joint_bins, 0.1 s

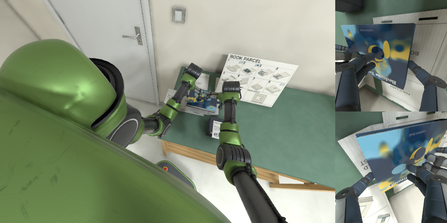R joints -29 37 62 -16 -85 -76, 668 129 85, 14 52 -85, -38 82 44, 70, tips 0 -45 145, 12 43 146, -12 43 146. L joints 6 20 92 -16 -109 -80, 609 253 84, 24 -38 -89, -29 85 -44, 70, tips 0 44 145, 12 -42 147, -12 -42 147. Torso joints 621. Base. Camera 86 45 809, 37 32 -87, 65 -76 0

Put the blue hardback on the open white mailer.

124 129 125 127 129 133 113 128 128 128 128 128 128 128 128 128 133 126 130 128 129 123 112 128 128 128 128 128 128 128 128 128 128 128 128 128
